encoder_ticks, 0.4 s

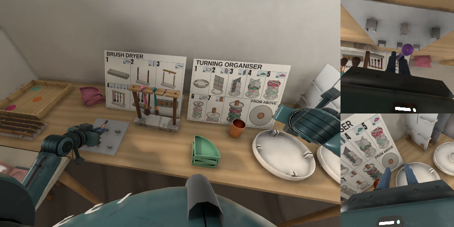R joints 35 58 -44 124 13 -85 -105, 513 -329 212, 75 -33 -57, -41 -91 -2, 37. L joints -17 27 13 113 32 -49 -8, 451 386 58, 78 -2 -63, 9 99 8, 9. Torso joints 426. Base. Head 10 46. Camera 109 13 575, 69 12 -72, 17 -99 0
2442,2706,1549,3459,2194,1080,848,37,1860,2360,2202,3335,2413,1489,1955,9,426,0,0,2048,2157,2569

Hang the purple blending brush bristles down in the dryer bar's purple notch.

2442,2706,1549,3459,2194,1080,848,37,1854,2442,2142,3344,2418,1519,1850,0,426,0,0,2048,2155,2568
